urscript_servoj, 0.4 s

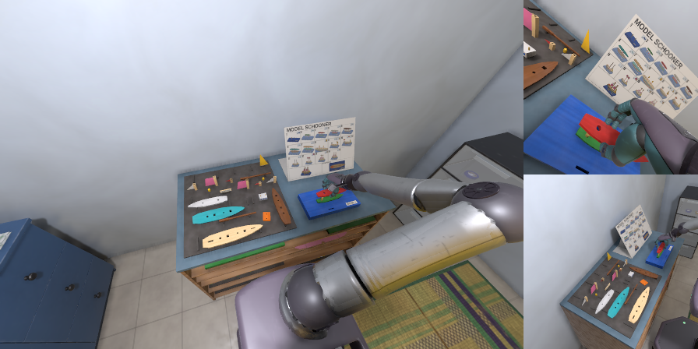R joints 89 55 49 104 -26 12 -37, 455 -327 104, 2 -1 -100, 100 -1 2, 31, tips 15 24 124, 24 69 125, 6 70 125, -10 43 56, -22 42 51. Torso joints 726. Base. Head -16 47. Camera 34 130 812, 64 -19 -74, -27 -96 0
servoj([1.5462, 0.9585, 0.8611, 1.8182, -0.4570, 0.2118, -0.6491])
rq_move(173)
set_thumb([0.015, 0.024, 0.124])
set_index([0.024, 0.069, 0.125])
set_middle([0.006, 0.070, 0.125])
set_ring([-0.010, 0.043, 0.056])
set_little([-0.022, 0.042, 0.051])
set_torso([0.726])
set_base([0.000, 0.000, 0.0000])
set_head([-0.2782, 0.8265])

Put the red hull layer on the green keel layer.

servoj([1.5118, 0.9736, 0.8219, 1.8103, -0.4695, 0.1799, -0.6447])
rq_move(214)
set_thumb([0.017, 0.043, 0.119])
set_index([0.022, 0.061, 0.123])
set_middle([0.006, 0.060, 0.122])
set_little([-0.021, 0.041, 0.052])
set_base([0.000, 0.000, 0.0001])
